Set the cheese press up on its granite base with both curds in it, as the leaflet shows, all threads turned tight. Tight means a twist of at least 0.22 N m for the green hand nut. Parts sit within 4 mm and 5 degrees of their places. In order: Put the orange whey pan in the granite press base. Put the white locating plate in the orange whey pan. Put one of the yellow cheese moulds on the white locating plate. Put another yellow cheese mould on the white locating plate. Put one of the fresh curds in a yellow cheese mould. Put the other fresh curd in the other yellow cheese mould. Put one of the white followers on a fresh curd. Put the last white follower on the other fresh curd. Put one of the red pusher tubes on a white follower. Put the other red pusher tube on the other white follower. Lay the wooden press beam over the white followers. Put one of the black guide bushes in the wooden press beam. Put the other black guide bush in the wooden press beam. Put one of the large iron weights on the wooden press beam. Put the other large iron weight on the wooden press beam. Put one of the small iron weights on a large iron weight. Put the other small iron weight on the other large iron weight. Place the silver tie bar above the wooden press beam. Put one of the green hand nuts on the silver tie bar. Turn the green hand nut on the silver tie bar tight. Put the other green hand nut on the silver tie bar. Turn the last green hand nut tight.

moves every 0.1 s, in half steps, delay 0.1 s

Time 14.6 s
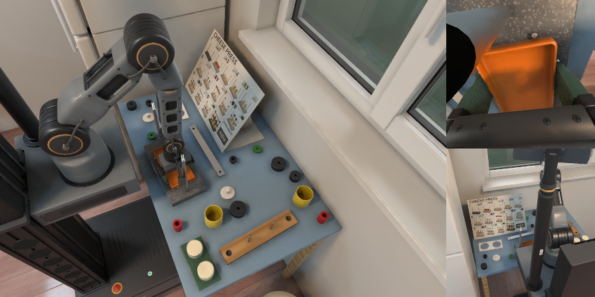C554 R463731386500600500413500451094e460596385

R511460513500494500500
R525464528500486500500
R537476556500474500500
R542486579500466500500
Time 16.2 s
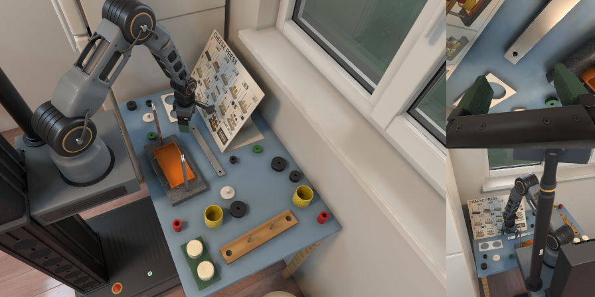C554 R468726444500600499489499401094e444600414

R462514579502462501500
R459514580500460500500
R452516583500462500500
R449520581502464501500
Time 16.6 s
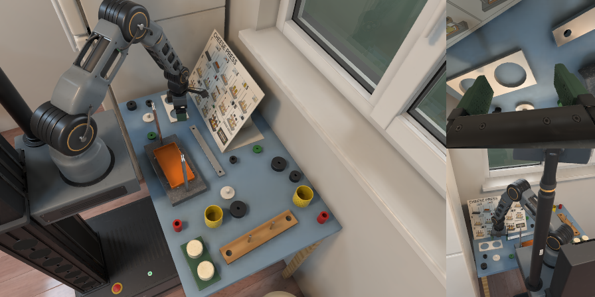C554 R458730464500600500521499402094e436607426

R452520567502470501500
R463518548502478501500
R481510526500488500500
hold
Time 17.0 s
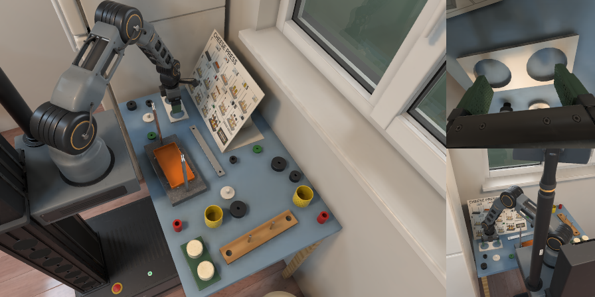C554 R450734475500600500537500407094e432612431

R499500502
hold
R500500500502500501482
R504510498
R508524498500502500500
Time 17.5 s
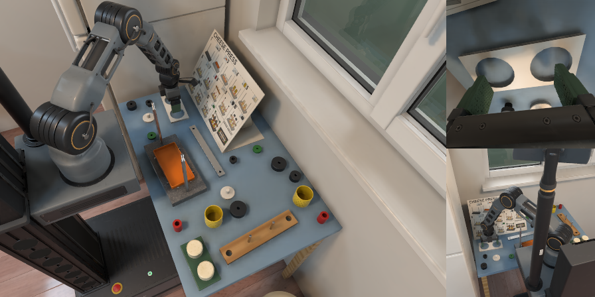C554 R450734475500600500538500407094e431614432

R505530499
R503526499
R500516500
hold
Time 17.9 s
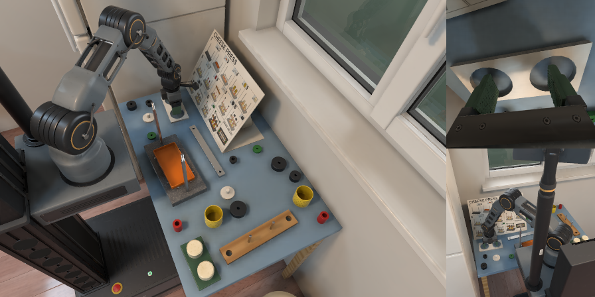C554 R451740475500600500537500407076e433618433

R500500500
hold
R501500498500500500496
hold
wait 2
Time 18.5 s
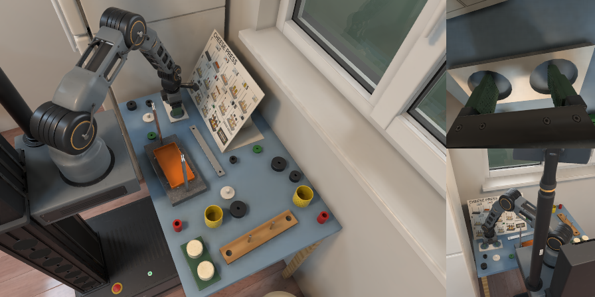C554 R451740475500600500537500407076e433618433

hold
R500498500500500500496
hold
R500500500500500500496
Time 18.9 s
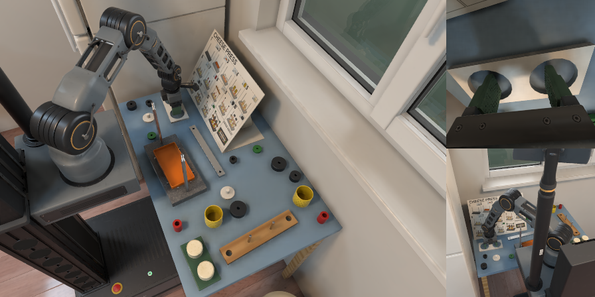C554 R451740475500600500537500407068e433618433

hold
R500500500500500500496
hold
R500500500500500500496
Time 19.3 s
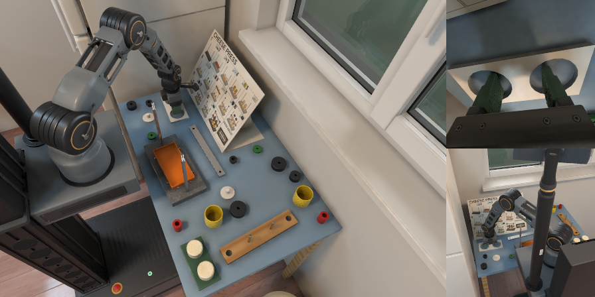C554 R451740475500600500537500407060e433618433

hold
R500500500500500500496
hold
R500500500500500500496
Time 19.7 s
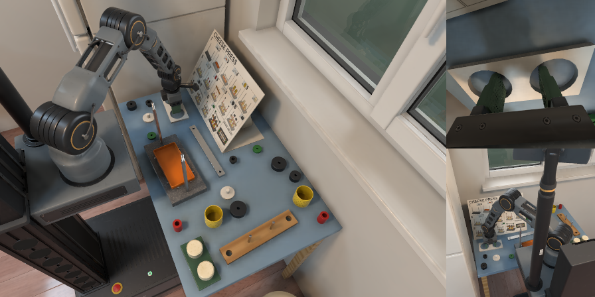C554 R451740475500600500537500407052e433618433

hold
R500500500500500500496
hold
R500500500500500500496
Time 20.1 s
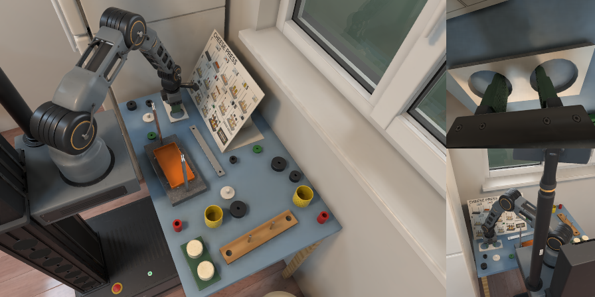C554 R451740475500600500537500407044e433618433

hold
R500500500500500500496
hold
R500498500500500500496
